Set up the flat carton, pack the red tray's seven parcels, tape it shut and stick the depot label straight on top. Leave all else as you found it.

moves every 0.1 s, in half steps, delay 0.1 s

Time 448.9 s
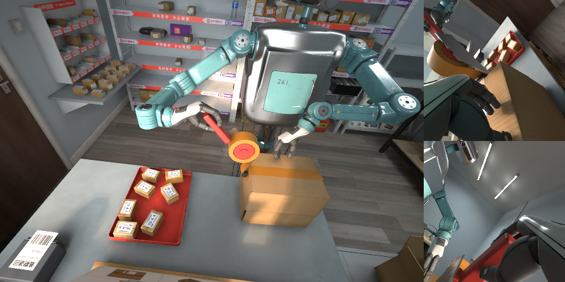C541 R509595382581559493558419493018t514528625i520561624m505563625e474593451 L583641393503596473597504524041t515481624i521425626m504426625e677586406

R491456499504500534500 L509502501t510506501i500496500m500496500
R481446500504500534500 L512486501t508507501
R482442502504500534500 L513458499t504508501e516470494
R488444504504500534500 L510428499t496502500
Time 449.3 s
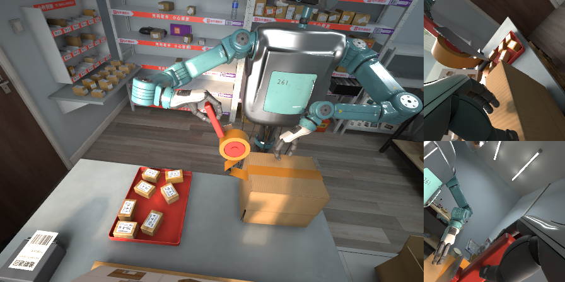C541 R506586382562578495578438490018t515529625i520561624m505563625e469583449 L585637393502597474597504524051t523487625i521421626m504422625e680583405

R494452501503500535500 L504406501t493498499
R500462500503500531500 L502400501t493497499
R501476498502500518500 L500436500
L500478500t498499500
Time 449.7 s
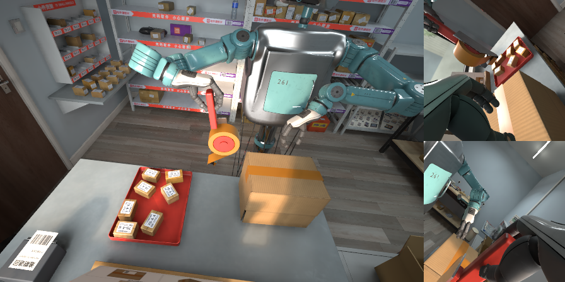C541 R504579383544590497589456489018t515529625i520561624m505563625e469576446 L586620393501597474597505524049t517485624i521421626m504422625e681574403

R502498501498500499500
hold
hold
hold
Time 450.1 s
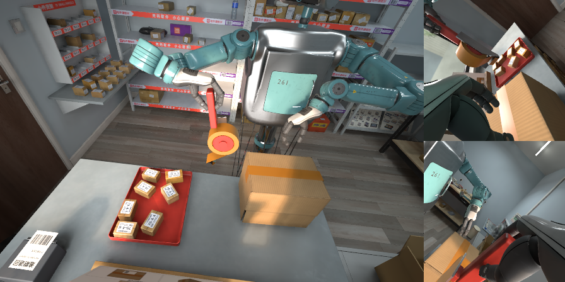C541 R504578383543590497590457489018t516530624i520562624m505563625e469576446 L585619393502597474597505524048t516485624i521421626m504422625e681573402

R500498500500500500500 B500496500
B500489501
B499480501
B499472502
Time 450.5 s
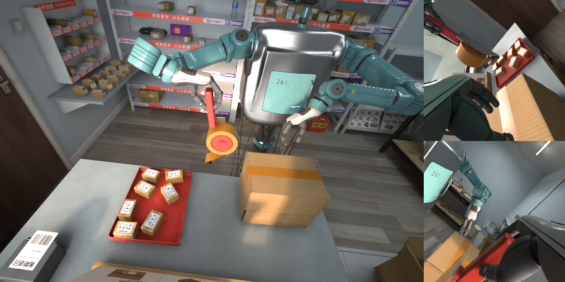C541 R501578383542591497590458490018t516530624i520562625m505563625e464575446 L582619393501597474597505524048t516485624i521421626m504422625e676573403

B499465502
B499459503
B499453503
B499447503
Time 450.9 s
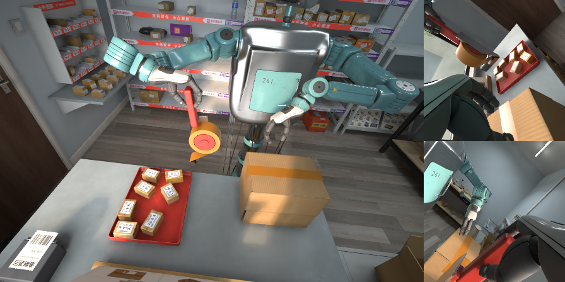C541 R483578383542591497590458490018t516530624i520562625m505563625e447575446 L564619394502597474597505525048t516485624i521421626m504422625e659573405

B499442503
B499438504
B498435504
B498433504
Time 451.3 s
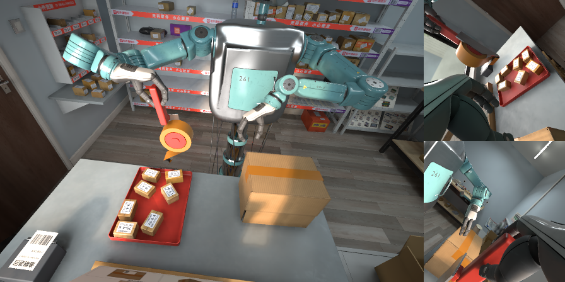C541 R460579384542591498590458491018t516530624i520562625m505563625e427575446 L541619395502597474596505526048t516485624i521421626m504422625e639573407

B498432504
B499432505
B499432505
B498433504
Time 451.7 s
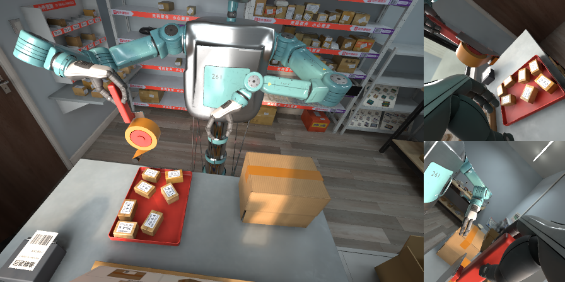C541 R427579384542591498590458493018t516530624i520562625m505563625e389575446 L508619397503597474596505528048t516485624i521421626m504422625e603573410

B498436504
L501498503 B499439504
B499443503
B499448503
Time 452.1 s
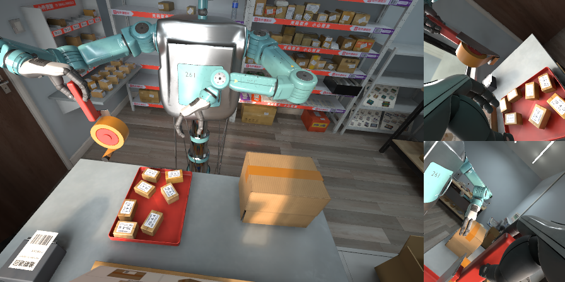C541 R403579384542591499590458494018t516530624i520562625m505563625e368575445 L484619398503597474596505529048t516485624i521421626m504422625e582573412

B499454503
B499461503
B499468502
B499474501
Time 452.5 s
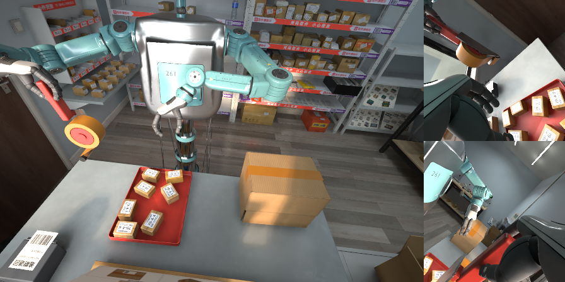C541 R384579383542591499590458494018t516530624i520562625m505563625e348575445 L465619398503597474595505529048t516485624i521421626m504422625e561572413

R503496499 B499482501
B500490501
R504496501
hold
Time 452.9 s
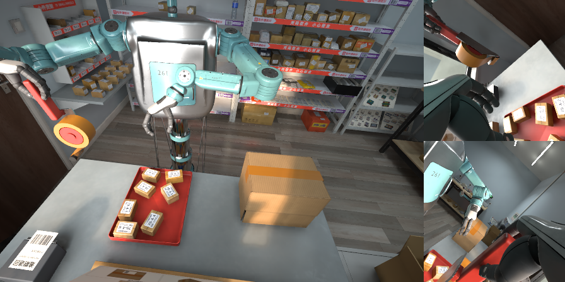C541 R377579383542591499590458495018t516530624i520562625m505563625e339575444 L458619398503597474595505530048t516485624i521421626m504422625e553572413

hold
hold
hold
R502542487493500503500 L507500497501498506500t500505500i500496500m500495500
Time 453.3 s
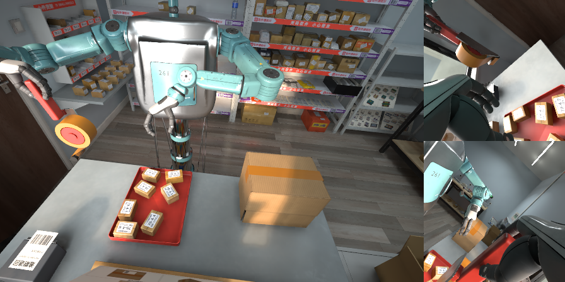C541 R378579383542591499590458495018t516530624i520562625m505563625e339575444 L459619398503597474595505530048t516485624i521421626m504422625e553573413

R509586472486498507500 L519498493503496509500t500510500i500490500m500490500
R513606466483498511500 L523498491504496512500t500511500i500490500m500490500
R510602466482498510500 L520498492504496512500
R508602467482498510500 L519500493504494512500
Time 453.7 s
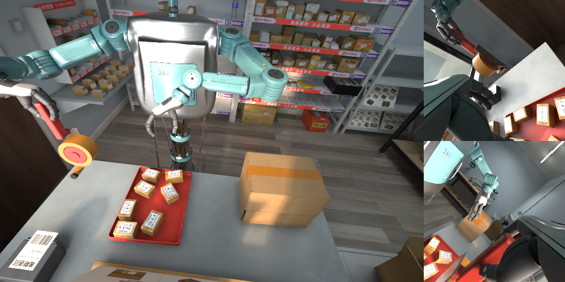C541 R380599376536593490593464500018t516530624i520562625m505563625e342583445 L462618397496597477594512533068t515495624i521411626m504412625e560574417

R508602467482498510500t503531487i500486495m499494498 L519500493502494511500t500501500
R509602468483498511500e518530495 L522500493502496511500
R511600469485498509500e519528493 L523498491503496514500
R508590474486498507500 L528498490505494518500
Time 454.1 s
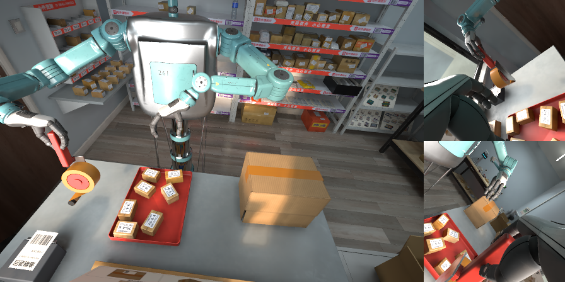C541 R382622369530593479595471506018t515530624i521562625m504563625e346590443 L466618395488597478591519536070t515496624i521411626m504411625e567576422

R505578482488498507500 L534500489507492522500
R503560492492500504500 L542498484508490527500
R502546501 L549498480509488530500
R500534522495502504500 L557498480510486533500
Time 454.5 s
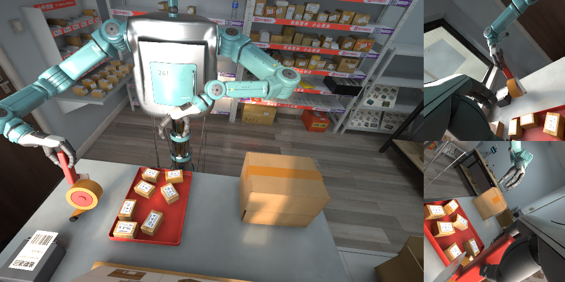C541 R383636366527593474596474508017t516530624i521562625m504563625e349595443 L474618392471594483583534544070t515496624i521411626m504411625e578578432

R500526540494502506500 L558500478510486535500
R499524557494504508500 L557500480510486535500
R501526563493504510500 L554500480510488533500
R500526555494504508500 L543500483508490527500
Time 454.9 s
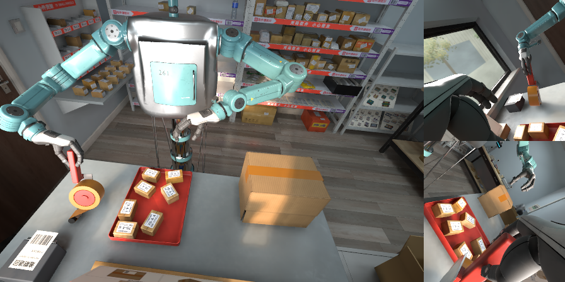C541 R383641377520593469598481507017t513531624i521562625m504564625e343596456 L486617388450585485568549555070t515496624i521411626m504411625e587575444

R498526542497502508500t506530487m501491497 L530498484506492521500e512452503
R497524534498502506500 L526500486505492518500e502438489
R500524533497504505500 L529500485505492518500e502442489
R500536548494504508500e479478543 L539500485506490523500e502460497
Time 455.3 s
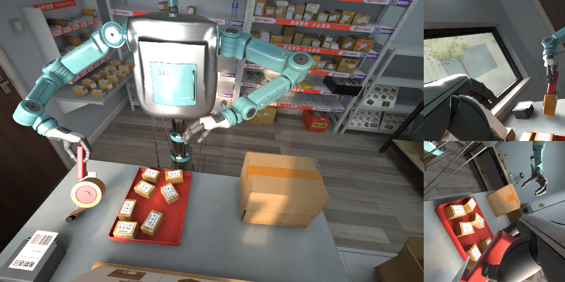C541 R382646385515593465599486506017t513532624i521563625m505565625e339594465 L492616385438577485556556561070t515496624i521411626m504411625e589564443

R501552560494504513500t508529487i499485495 L550502483509488530500e504482505
R501564563494506513500 L554502480511488534500e509504515
R501572560492506512500 L554502480511488534500e510516518
R499582552496504509500 L554502480511486534500e508526520
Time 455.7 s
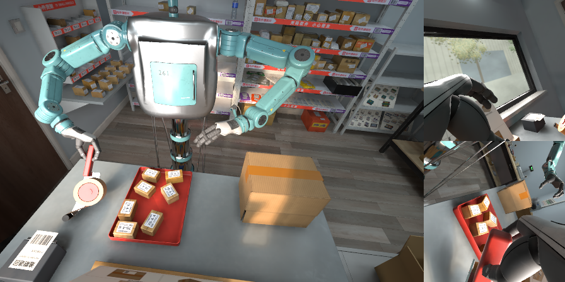C541 R382660397505591459600496503017t512533623i521563625m505565626e335589475 L502616381423562483536563569070t515496624i521411626m504411625e590564446

R499584545498502506500t510528488i500484494m500490496 L552502479510486533500e506524516
R499580538499502504500 L549502480508488532500e502522508
R500576529i499482493m499488495 L545502482507488529500
R500570519 L540502486508488527500
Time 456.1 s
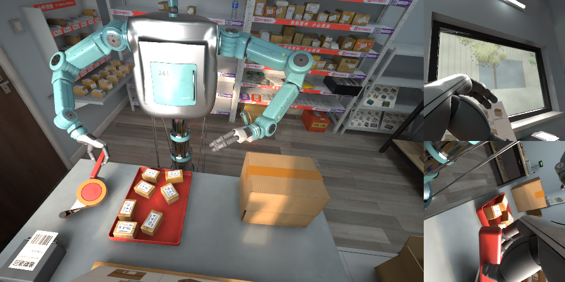C541 R382675405500590457600500502017t514534623i522565626m505566626e337594479 L512616377413546480516564575070t515496624i521411626m504411625e591567448

R499566512 L536502485508490524500
R499564509 L533502486507492522500
R500560507500500500500t505522492i499484495m501493498 L530500487506492521500
R501538506t501509498i500494499m500498500 L520500492503494514500
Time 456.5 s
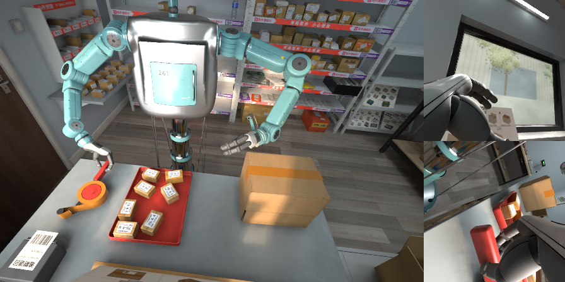C541 R382691408501590457600500502016t518533623i520565626m503563624e345606481 L520615374408530475498561579070t515496624i521411626m504411625e591571448

R501514503t497500500i500501500m500502501
Rt497499500i501501500m500504501
Rt498499499i500502500m500504500
Rt499498499i500502500m500504500
